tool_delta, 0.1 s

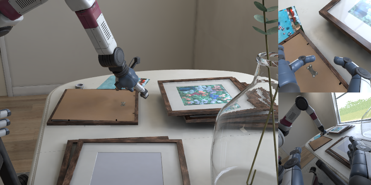R -339 295 644, 52 7 85, 82 24 -52, 126, tips 0 -75 145, 23 74 147, 0 74 147, -23 74 147. L -8 516 1258, 39 79 47, 71 7 -70, 45, tips 0 32 129, 23 -102 129, 0 -30 130, -23 -100 132. Camera 1333, 0 38 93, 100 1 0

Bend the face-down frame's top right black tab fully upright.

R500500500 L494512492503487483500t500500500i500500500m500500500r500496496
